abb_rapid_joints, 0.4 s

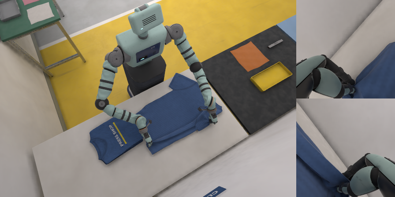R joints 55 56 -74 90 7 -58 111, 632 -281 853, 50 -14 -86, 86 0 50, 0, tips 10 31 105, 18 39 104, 3 39 105. L joints 55 22 -22 52 37 -60 39, 705 214 847, 12 0 -99, -99 0 -12, 0, tips 12 -31 105, 18 -41 105, 4 -41 105. Torso joints 262. Base. Camera 727 -313 2051, -33 15 -93, 47 88 -3
T_ROB_R: MoveAbsJ [55.3,56.2,-73.7,89.6,6.6,-58.2,110.5], vmax, fine, tool0;
T_ROB_R: g_MoveTo 0.0;
T_ROB_R: Set_thumb [9.9,31.3,105.0];
T_ROB_R: Set_index [18.0,38.8,104.3];
T_ROB_R: Set_middle [3.0,39.3,105.0];
T_ROB_L: MoveAbsJ [55.2,22.2,-21.9,52.2,36.8,-60.3,38.5], vmax, fine, tool0;
T_ROB_L: g_MoveTo 0.0;
T_ROB_L: Set_thumb [11.5,-31.3,104.9];
T_ROB_L: Set_index [18.4,-40.7,105.1];
T_ROB_L: Set_middle [3.8,-40.5,105.4];
Set_torso [261.9];
Set_base [0.0,0.0,0.0];

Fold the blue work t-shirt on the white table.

T_ROB_R: MoveAbsJ [55.3,56.2,-73.7,89.6,6.5,-58.2,110.6], vmax, fine, tool0;
T_ROB_R: Set_thumb [17.1,64.7,87.7];
T_ROB_R: Set_index [13.9,18.8,92.4];
T_ROB_R: Set_middle [4.9,28.7,98.5];
T_ROB_L: MoveAbsJ [50.8,25.8,-21.1,67.5,37.1,-67.5,44.9], vmax, fine, tool0;
T_ROB_L: Set_thumb [17.2,-63.6,88.0];
T_ROB_L: Set_index [14.4,-19.7,94.1];
T_ROB_L: Set_middle [4.5,-28.9,99.1];
